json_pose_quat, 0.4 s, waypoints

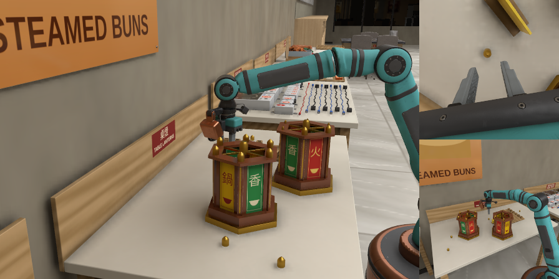R 834 236 105, -1 0 -100, -93 37 0, 38. Camera 417 1602 580, 32 -90 -29, -94 -33 0
{"arm": {"position": [0.834, 0.236, 0.105], "rotation": [0.003, 0.562, -0.827, -0.001], "gripper": 0.038}}

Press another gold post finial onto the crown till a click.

{"arm": {"position": [0.839, 0.235, 0.054], "rotation": [0.001, 0.562, -0.827, 0.000]}}
